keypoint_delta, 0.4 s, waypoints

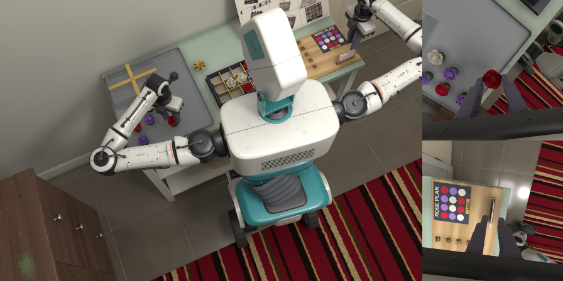R 432 1334 972, 0 100 0, 39 0 -92, 22. L -297 1326 666, -1 100 0, 93 1 -37, 40. Base. Camera 1461, -10 92 39, 99 11 0

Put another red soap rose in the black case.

R500500500500500500500500500 L636488587497499501506500497
